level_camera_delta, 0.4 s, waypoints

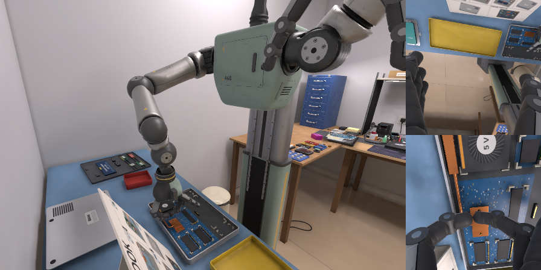R -100 448 530, 5 100 3, 80 -6 60, 0, tips 0 -10 129, 23 100 132, 0 7 131, -23 103 129. L 150 -31 254, 0 100 0, -64 0 77, 126, tips 0 76 145, 23 -74 147, 0 -74 147, -23 -74 147. Base. Camera 482, 1 28 96, 100 -3 0

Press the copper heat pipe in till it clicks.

R529520487497500503500t500502498i500501499m500494497r500497503 L501500499500500500500 B500500500
